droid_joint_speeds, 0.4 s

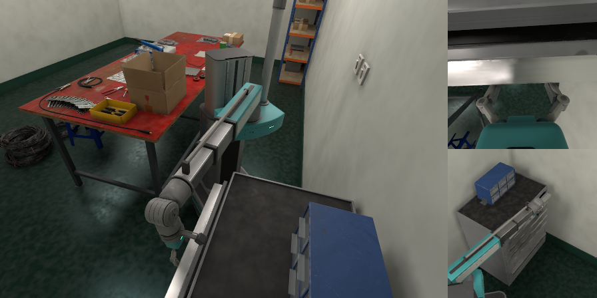R joints 51 148 145 15 -92 -96, 567 -569 55, 18 19 -97, 71 -70 0, 70. Torso joints 596. Camera 925 -670 774, -66 41 -63, 48 87 6

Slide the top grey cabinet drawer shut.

[-0.09, -0.003, -0.003, 0.00, 0.02, 0.08, 0.00, 0.001]
